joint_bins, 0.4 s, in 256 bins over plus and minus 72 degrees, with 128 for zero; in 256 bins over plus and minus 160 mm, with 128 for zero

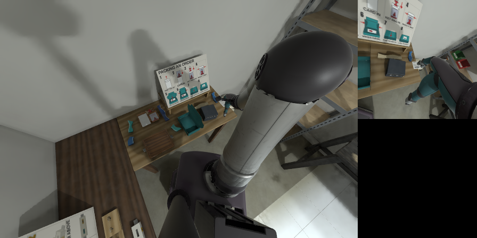R joints -8 21 -22 128 -72 -14 66, 474 -44 1112, 0 0 -100, 100 0 0, 96, tips 15 -12 123, 24 105 124, 6 106 125, -10 40 67, -22 39 60. Torso joints 868. Base. Camera 6 165 1735, 47 8 -88, 18 -98 0

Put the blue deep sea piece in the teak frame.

126 131 125 128 137 126 120 255 128 128 128 128 128 128 128 128 128 128 128 128 128 128 128 99 128 128 128
